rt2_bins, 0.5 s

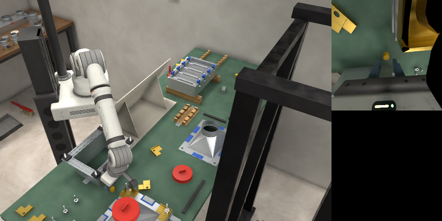R 126 -608 40, -24 24 -94, -71 -71 1, 34. Base. Camera 193 -1392 1051, 15 75 -64, 98 -21 -1

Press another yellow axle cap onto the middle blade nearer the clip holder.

0 129 129 114 128 128 128 177 128 128 128
